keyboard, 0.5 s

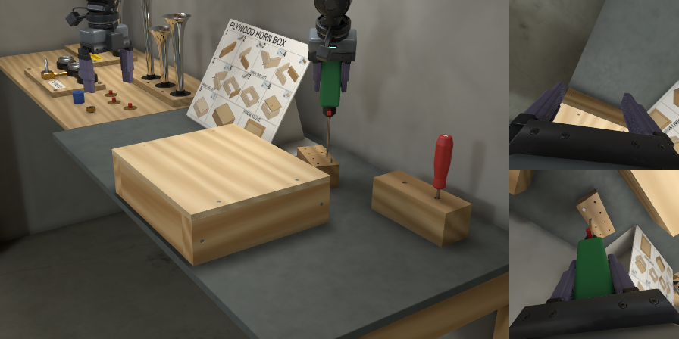R 161 389 1361, 4 94 33, -99 0 11, 46. L -325 400 1421, 0 100 0, 66 0 75, 94. Base. Camera 612, 0 40 92, 100 0 0

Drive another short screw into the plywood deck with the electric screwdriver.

R> f6 x10
